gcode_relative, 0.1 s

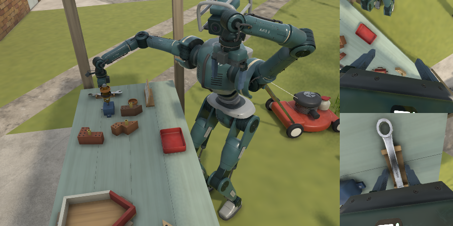R 442 -577 22, 0 0 -100, -53 -85 0, 46. L 355 311 434, 0 0 -100, 0 100 0, 110. Base. Camera 1059 878 919, -50 -65 -57, -77 63 -4

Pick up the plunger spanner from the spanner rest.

T1 G91 G1 X0.0 Y0.0 Z0.0 A0.0 B0.0 C0.0 S6.5
